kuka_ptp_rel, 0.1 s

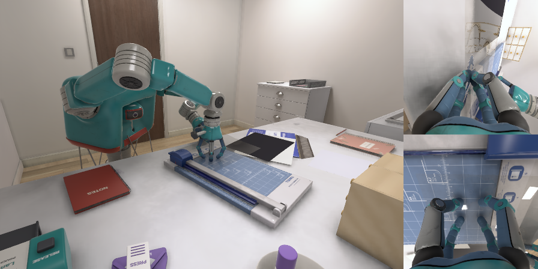R joints 116 47 -112 88 -62 64 130, 530 -167 31, 0 1 -100, -21 98 1, 40, tips 0 -26 123, 26 0 123, 0 27 123, -26 0 123. L joints 81 43 -80 123 -161 63 126, 498 6 29, 69 -49 -53, 72 37 59, 1, tips 0 6 124, 6 0 127, 0 -8 127, -5 0 124. Torso joints 253. Camera 656 -879 376, -21 92 -34, 97 23 1

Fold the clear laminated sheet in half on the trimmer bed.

R: PTP_REL {A1 0.05, A2 0.02, A3 -0.15, A4 -0.06, A5 -0.08, A6 -0.07, A7 0.50}
R: GRIP(39.9)
L: PTP_REL {A1 0.27, A2 0.24, A3 0.03, A4 -0.40, A5 0.45, A6 -1.01, A7 -0.68}
L: GRIP(0.0)
